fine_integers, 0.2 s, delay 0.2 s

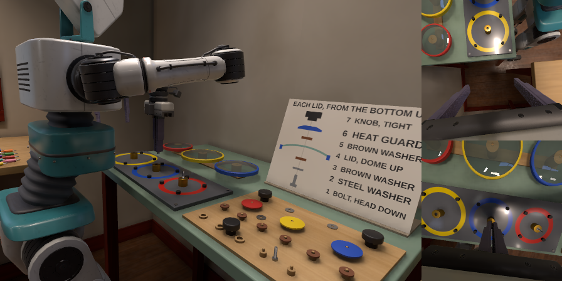R 312 -46 89, 0 0 -100, -6 -100 0, 5. L 329 378 135, 0 -17 -99, -100 0 0, 128. Base. Camera -190 -850 308, 67 71 -19, 73 -68 4
31161,-4554,8868,31364,-897,-19,469,32936,37766,13510,21333,-21275,1807,12800,0,0,0

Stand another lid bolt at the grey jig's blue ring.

31131,-4341,8024,31420,-1035,-13,605,32927,37705,13538,21332,-21270,1810,12800,-6,-6,-3
